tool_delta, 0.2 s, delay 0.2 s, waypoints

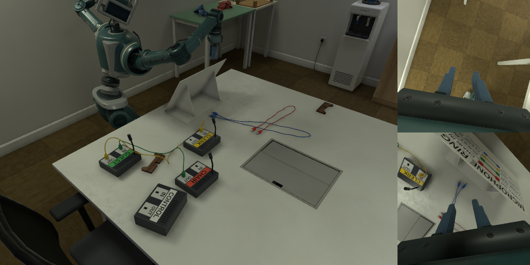R 74 607 1520, -6 100 -2, -18 1 98, 35. L -509 551 2273, 25 91 33, 80 0 -60, 35. Base. Camera 983, 0 60 80, 100 0 0

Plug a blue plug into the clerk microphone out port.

R502511507500491469500 L500500500 B500500500
